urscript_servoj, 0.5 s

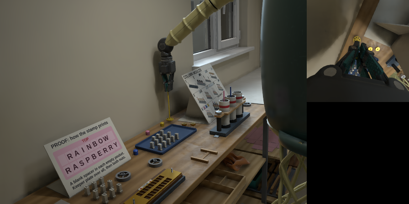R joints 108 17 32 67 134 54 -91, 935 -212 199, 0 0 -100, -90 -44 0, 5. Torso joints 803. Camera -252 756 558, 78 -56 -27, -60 -79 -8
servoj([1.8762, 0.3050, 0.5576, 1.1654, 2.3391, 0.9454, -1.5879])
rq_move(244)
set_torso([0.803])

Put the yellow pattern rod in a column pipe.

servoj([2.0275, 0.3471, 0.5615, 1.2778, 2.3471, 1.0145, -1.5635])
rq_move(255)
